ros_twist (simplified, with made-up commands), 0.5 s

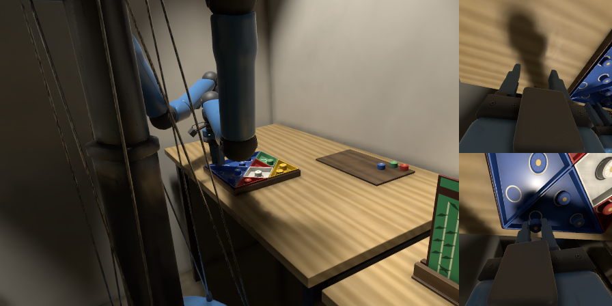R 321 57 64, 1 0 -100, -27 -96 0, 25. L 541 219 108, 0 0 -100, -43 -90 0, 60. Base. Camera -586 -640 485, 77 55 -33, 55 -83 -9

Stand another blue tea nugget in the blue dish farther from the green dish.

right_twist: {linear: {x: 0.001, y: 0.002, z: -0.021}, angular: {x: 0.00, y: 0.00, z: 0.00}}
right_gripper: {position: 0.023}
left_twist: {linear: {x: 0.000, y: 0.000, z: 0.000}, angular: {x: 0.00, y: 0.00, z: 0.00}}
left_gripper: {position: 0.060}
cmd_vel: {linear: {x: 0.000, y: 0.000}, angular: {z: 0.000}}
